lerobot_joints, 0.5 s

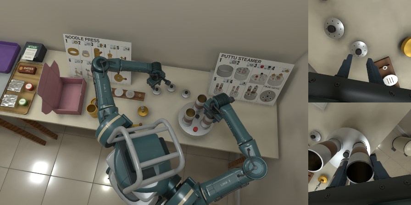R joints 114 23 -102 93 -68 87 -108, 452 -62 251, 0 0 -100, -8 -100 0, 53. L joints 107 60 -123 104 -86 70 126, 444 322 84, 0 -1 -100, -100 7 0, 36. Torso joints 397. Base. Camera -25 -127 1395, 27 27 -93, 70 -71 0
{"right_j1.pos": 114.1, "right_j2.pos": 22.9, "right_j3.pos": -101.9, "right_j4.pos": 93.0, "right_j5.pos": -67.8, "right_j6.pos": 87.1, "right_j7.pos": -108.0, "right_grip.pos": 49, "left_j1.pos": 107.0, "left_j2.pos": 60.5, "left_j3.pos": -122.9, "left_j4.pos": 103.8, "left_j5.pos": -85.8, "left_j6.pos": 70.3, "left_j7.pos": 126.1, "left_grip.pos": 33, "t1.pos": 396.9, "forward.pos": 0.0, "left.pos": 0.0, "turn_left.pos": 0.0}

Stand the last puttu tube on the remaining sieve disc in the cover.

{"right_j1.pos": 112.9, "right_j2.pos": 23.0, "right_j3.pos": -102.5, "right_j4.pos": 93.7, "right_j5.pos": -69.0, "right_j6.pos": 85.8, "right_j7.pos": -107.6, "right_grip.pos": 40, "left_j1.pos": 107.0, "left_j2.pos": 60.5, "left_j3.pos": -122.9, "left_j4.pos": 103.8, "left_j5.pos": -85.8, "left_j6.pos": 70.3, "left_j7.pos": 126.1, "left_grip.pos": 33, "t1.pos": 397.0, "forward.pos": -0.2, "left.pos": 0.1, "turn_left.pos": 0.0}
